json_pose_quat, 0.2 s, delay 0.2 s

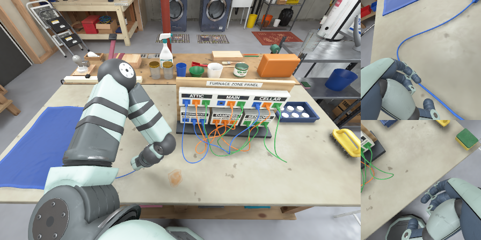R 464 -333 347, -20 80 -57, 58 -37 -72, 20, tips 14 17 90, 14 62 92, 5 37 62, -8 34 56. L 300 336 51, 43 12 -90, 70 -67 25, 20, tips 14 -17 90, 14 -61 91, 5 -37 63, -8 -34 56. Base. Head 31 49. Camera 121 39 677, 56 34 -75, 52 -86 0
{"right": {"position": [0.464, -0.333, 0.347], "rotation": [0.459, -0.827, -0.320, -0.058], "gripper": 0.020, "thumb": [0.014, 0.017, 0.090], "index": [0.014, 0.062, 0.092], "middle": [0.005, 0.037, 0.062], "ring": [-0.008, 0.034, 0.056]}, "left": {"position": [0.300, 0.336, 0.051], "rotation": [0.038, 0.884, 0.407, 0.225], "gripper": 0.020, "thumb": [0.014, -0.017, 0.090], "index": [0.014, -0.061, 0.091], "middle": [0.005, -0.037, 0.063], "ring": [-0.008, -0.034, 0.056]}, "base": [0.000, 0.000, 0.000], "head": [0.543, 0.852]}

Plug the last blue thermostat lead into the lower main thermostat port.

{"right": {"index": [0.014, 0.061, 0.092], "middle": [0.005, 0.037, 0.061]}, "left": {"position": [0.317, 0.328, 0.053], "rotation": [0.045, 0.930, 0.266, 0.250], "thumb": [0.014, -0.016, 0.090], "middle": [0.005, -0.037, 0.062]}, "head": [0.541, 0.852]}
